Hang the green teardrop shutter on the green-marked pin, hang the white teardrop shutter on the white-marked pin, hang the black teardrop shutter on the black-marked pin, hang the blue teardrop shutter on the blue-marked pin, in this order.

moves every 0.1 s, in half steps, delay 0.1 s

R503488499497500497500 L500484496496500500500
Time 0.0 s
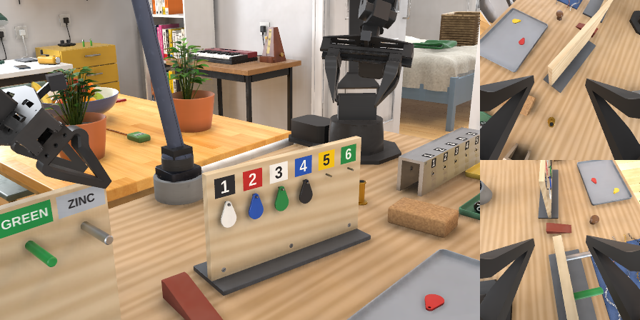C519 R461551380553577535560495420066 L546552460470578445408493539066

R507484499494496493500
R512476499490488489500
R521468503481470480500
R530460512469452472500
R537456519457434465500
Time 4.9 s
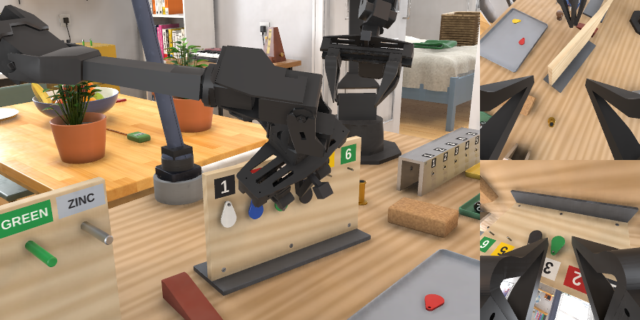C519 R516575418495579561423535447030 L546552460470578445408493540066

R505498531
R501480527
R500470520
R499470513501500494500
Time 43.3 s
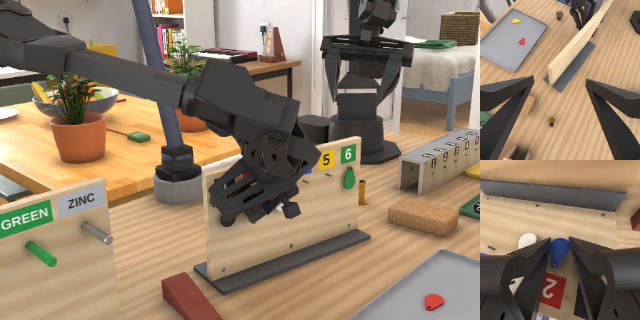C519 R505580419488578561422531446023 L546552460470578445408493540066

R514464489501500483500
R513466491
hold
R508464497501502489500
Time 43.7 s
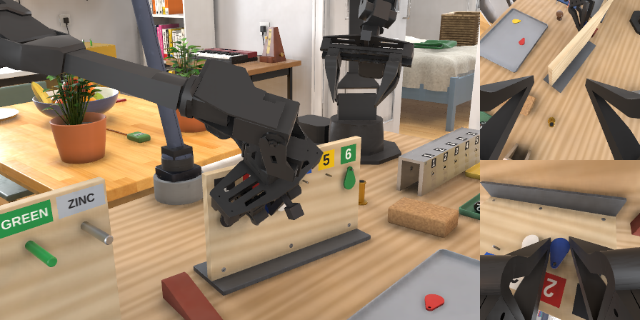C519 R506580417491578562423534446023 L546552460470578445408493540066

hold
hold
R516474494502500492500
R525480494503500495500
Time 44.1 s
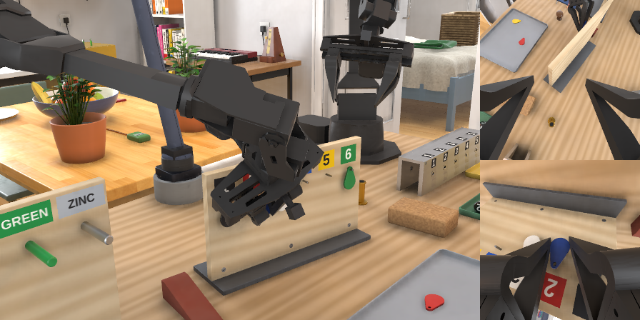C519 R507580417492578562423534447023 L546552460470578445408493540066

R541482506503500493500
R554486522506500492500
R567482542508500488500
R573478556510498487500
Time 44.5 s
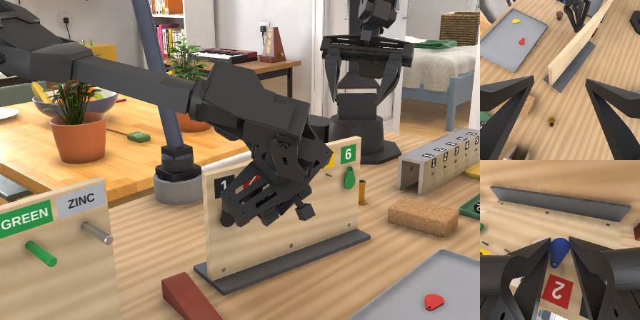C519 R511580417493577563423536447023 L546552460470578445408493540066

R574474560510496487500
R568474558510498487500
R557474548508498488500
R545474541507500490500
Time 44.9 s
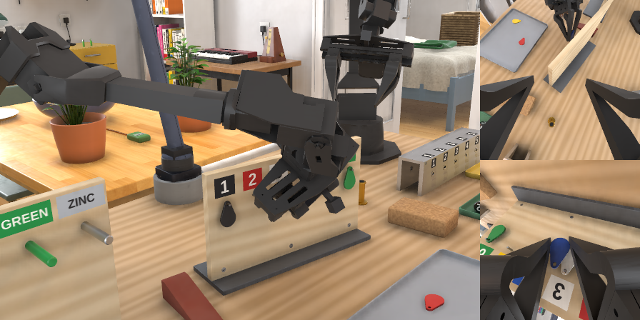C519 R520580424495575566425540448023 L546552460470578445408493540066

R527468532505500489500
R514460526
R507458519502500490500
R504458515
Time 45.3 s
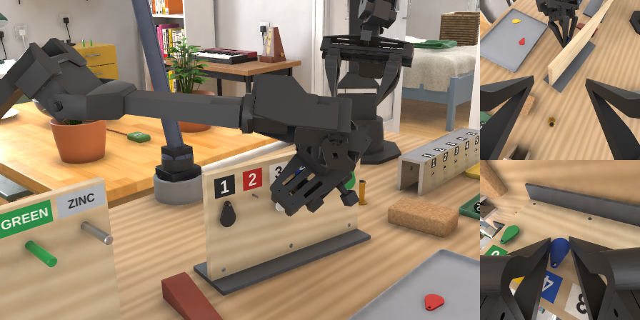C519 R525579430497573568426544449023 L546552460470578445408493540066

R501458512501500489500
hold
hold
hold
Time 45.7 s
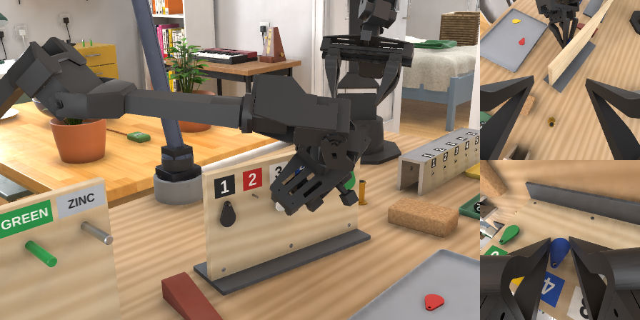C519 R525580431497573568426544450023 L546552460470578445408493540066

hold
R500456509
R499456513
R500456515503498488500
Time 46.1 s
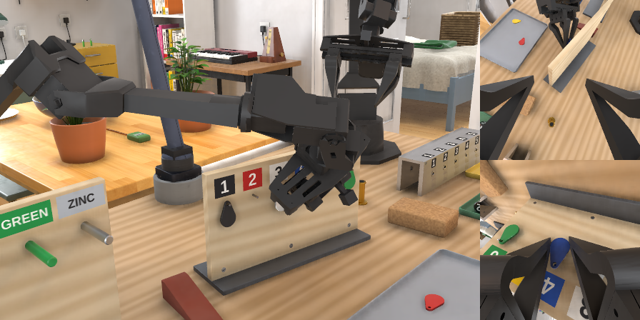C519 R525579431497573568426544450023 L546552460470578445408493540066

R500456515
R500456513
R501456512
R499456511
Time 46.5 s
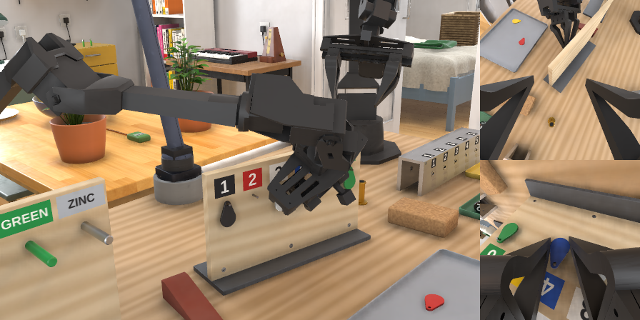C519 R525580432498573569426545450023 L546552460470578445408493540066

hold
hold
R501456512
hold
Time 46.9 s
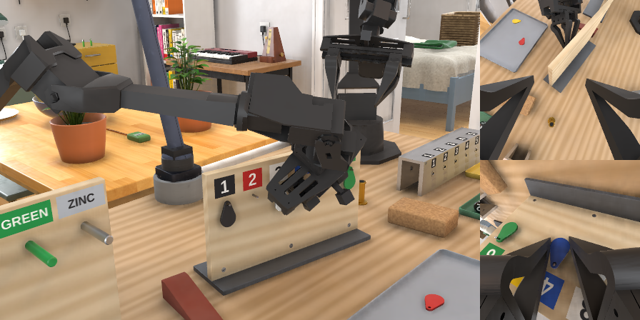C519 R525580432498573569426545450023 L546552460470578445408493540066

hold
hold
R501456512501498487500
R500456513
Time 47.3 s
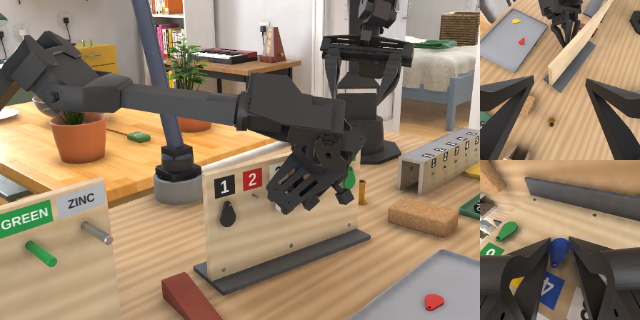C519 R525580432498573569426545450023 L546552460470578445408493540066

R500454515
R498456514
R499456513502498490500
R499456511
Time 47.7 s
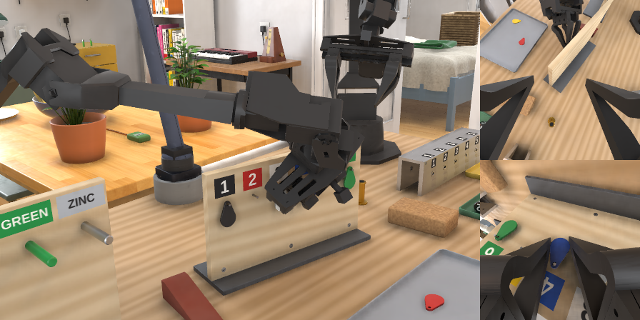C519 R524579433498573569427546450023 L546552460470578445408493540066

hold
hold
R500456509502498490510
R500456509502498490507
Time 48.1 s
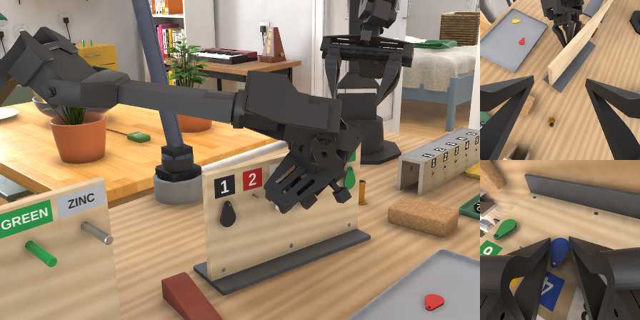C519 R524580433498572569427546450023 L546552460470578445408493540066

hold
hold
R502456505
R502456501
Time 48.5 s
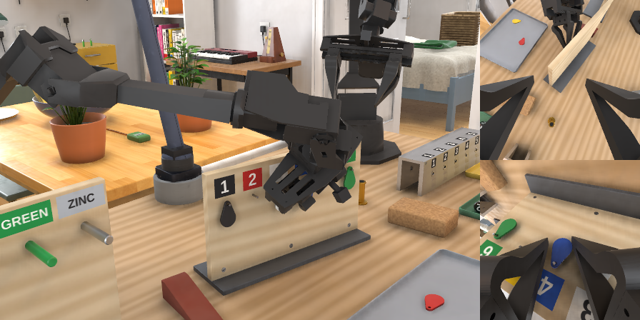C519 R524579433499572569427547450030 L546552460470578445408493540066

R502456496500500491500
R501456494500500491503
R502460492500502491503
R506470487501502494500
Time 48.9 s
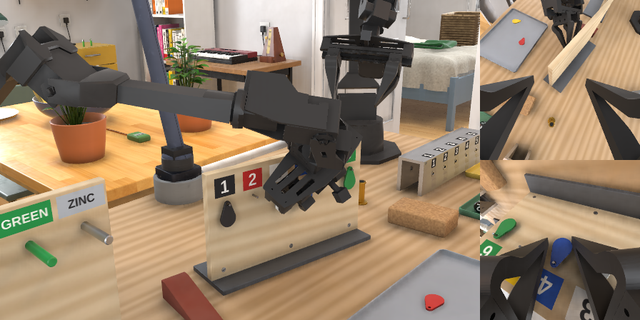C519 R524579433498572569427546450030 L546552460470578445408493540066

R511476481
R515474476
R521474464499500493517
R521472446500500491500
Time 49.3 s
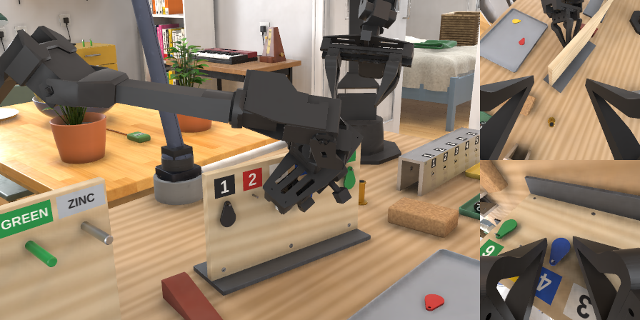C519 R524579431499572569427546450033 L546552460470578445408493540066

R501456430499502488500
R468434417499504482500
R435416413497506477500
R413396416499508473500
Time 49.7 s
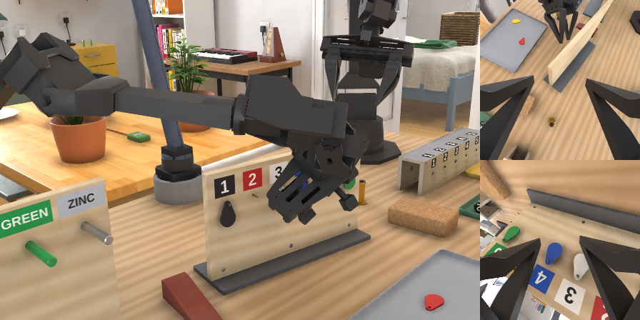C519 R524579423500572569428547450050 L546552460470578445408493540066

R403398418498508475500
R400408421497508477500
R403416424499508478500
R409420430498508479500
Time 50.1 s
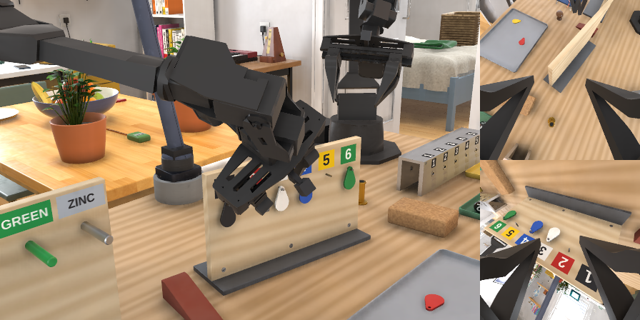C519 R510568410509573568431554452050 L546552460470578445408493540066

R419428436500506480500
R428434445499504482500
R441442455499504484500
R452448465498504486500
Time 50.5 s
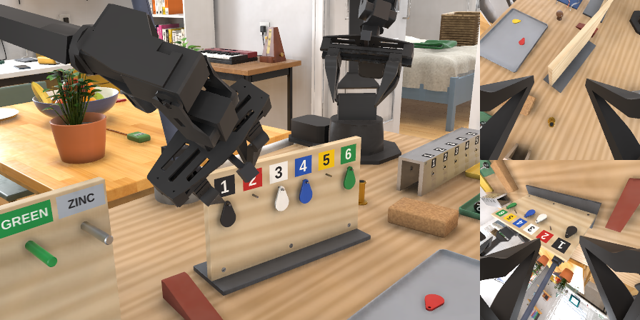C519 R496560399517572568434559454050 L546552460470578445408493540066

R463456476
R474464486498502490500
R485470495
hold
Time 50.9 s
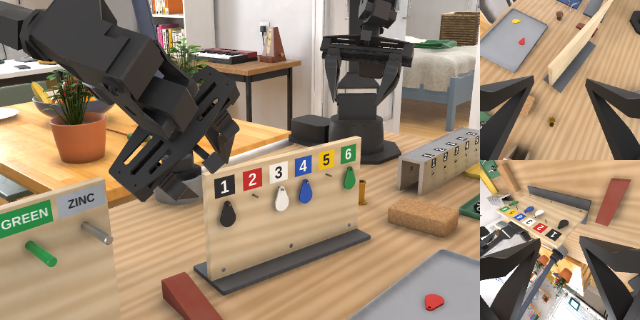C519 R490556394521571567435561455050 L546552460470578445408493540066

R495476502
hold
hold
hold
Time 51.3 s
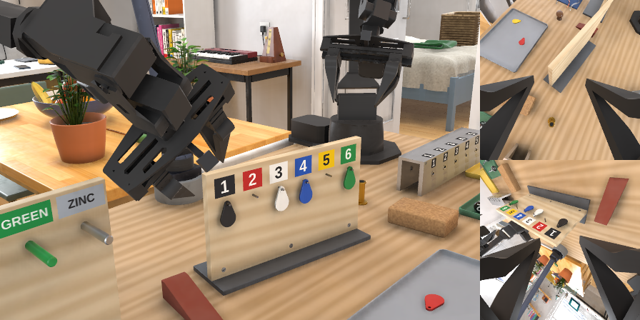C519 R489555394521571567435562455050 L546552460470578445408493540066

hold
hold
hold
hold
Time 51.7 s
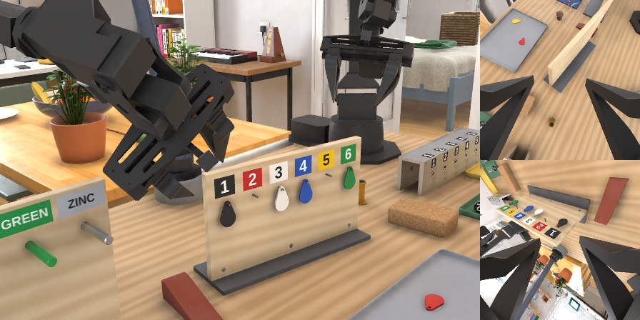C519 R489555394521571567435562455050 L546552460470578445408493540066

hold
hold
hold
hold
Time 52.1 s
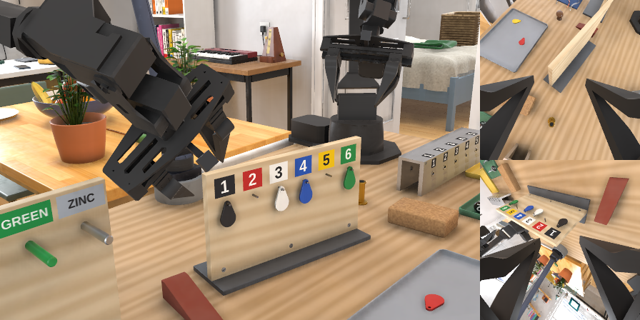C519 R489555394521571567435562455050 L546552460470578445408493540066

hold
hold
hold
hold
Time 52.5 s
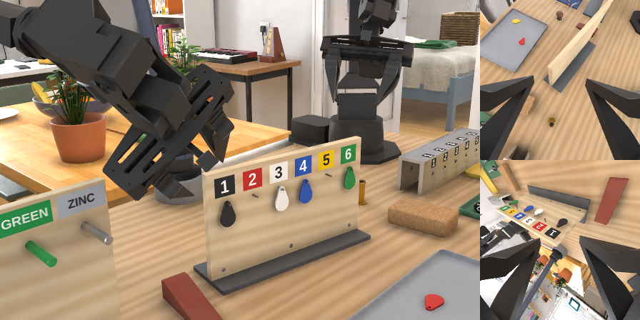C519 R489555394521571567435562455050 L546552460470578445408493540066

done
